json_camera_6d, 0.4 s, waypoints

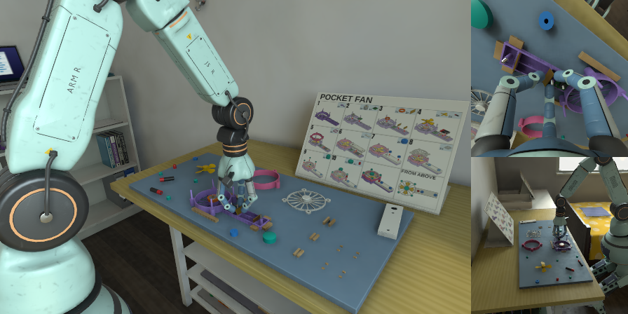R 9 128 754, 6 93 37, -73 -21 65, 18, tips 0 -17 146, 15 9 147, -15 9 147. Base. Camera 441, -6 -93 -37
{"arm": {"position": [0.009, 0.128, 0.754], "rotation": [-0.677, 0.315, -0.665, -0.733, -0.210, 0.647], "gripper": 0.018, "thumb": [0.000, -0.017, 0.146], "index": [0.015, 0.009, 0.147], "middle": [-0.015, 0.009, 0.147]}, "base": [0.000, 0.000, 0.000]}

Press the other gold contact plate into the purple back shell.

{"arm": {"position": [0.012, 0.129, 0.753], "rotation": [-0.677, 0.315, -0.665, -0.733, -0.210, 0.647], "gripper": 0.016, "thumb": [0.000, -0.016, 0.147], "index": [0.014, 0.007, 0.146], "middle": [-0.013, 0.007, 0.146]}, "base": [0.000, 0.000, 0.000]}
